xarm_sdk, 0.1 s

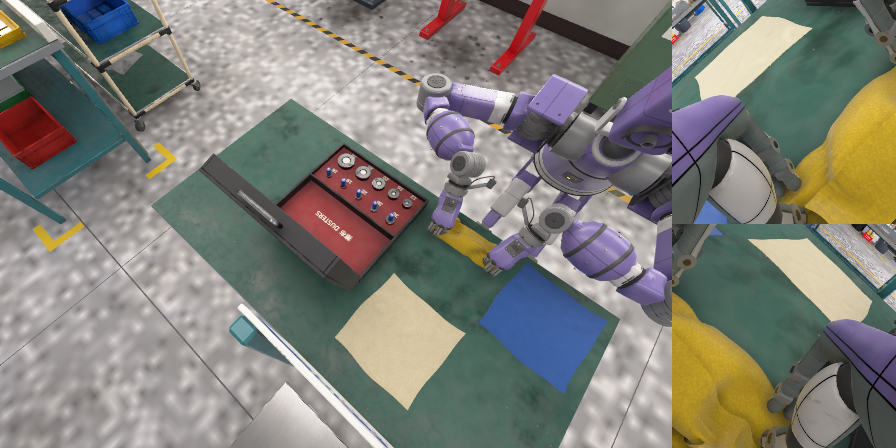R 468 -225 16, 0 0 -100, 97 26 0, 14, tips 15 24 125, 21 52 126, 4 54 126, -13 52 122. L 469 -58 16, 0 0 -100, -97 26 -1, 13, tips 15 -23 125, 21 -50 125, 4 -52 126, -13 -52 122. Base. Camera 1004 -182 919, -33 -30 -89, -66 76 -1
right.set_servo_cartesian([467.7, -225.1, 16.4, 180.0, 0.1, 104.9])
right.set_gripper_position(125)
right.move_thumb(14.7, 23.8, 125.1)
right.move_index(21.2, 51.9, 126.1)
right.move_middle(4.0, 54.0, 125.6)
right.move_ring(-12.8, 52.4, 121.8)
left.set_servo_cartesian([468.6, -58.1, 16.5, -179.7, -0.1, -105.1])
left.set_gripper_position(113)
left.move_thumb(14.6, -23.2, 124.8)
left.move_index(21.2, -49.6, 125.1)
left.move_middle(4.2, -52.2, 125.7)
left.move_ring(-12.6, -52.4, 121.8)
base.move(0.0, 0.0, 0.0)

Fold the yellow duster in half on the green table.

right.set_servo_cartesian([469.8, -224.9, 12.4, 179.9, 0.1, 104.9])
right.set_gripper_position(2)
right.move_thumb(15.4, 27.0, 124.7)
right.move_index(21.2, 47.4, 124.6)
right.move_middle(4.0, 48.1, 125.1)
right.move_ring(-12.8, 47.4, 121.8)
left.set_servo_cartesian([470.3, -58.2, 13.5, -179.5, 0.0, -105.1])
left.set_gripper_position(0)
left.move_thumb(14.9, -28.4, 124.1)
left.move_index(20.7, -48.2, 125.2)
left.move_middle(4.2, -48.1, 125.5)
left.move_ring(-12.6, -47.4, 121.8)
base.move(0.0, 0.1, 0.0)
